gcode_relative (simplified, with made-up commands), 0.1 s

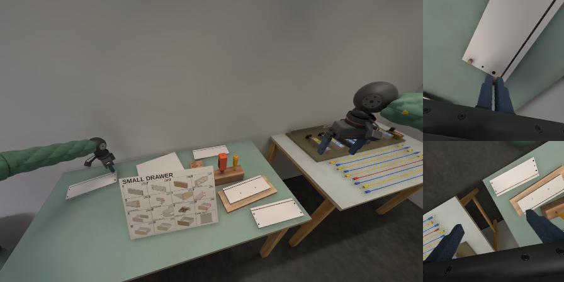R 560 -474 422, 0 0 -100, 1 100 0, 110. L 781 633 61, 0 0 -100, 71 71 0, 6. Base. Camera 148 0 800, 78 0 -62, 0 -100 0

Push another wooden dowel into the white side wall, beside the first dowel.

T2 G91 G1 X0.0 Y0.1 Z-4.7 A0.0 B0.0 C0.0 S0.3
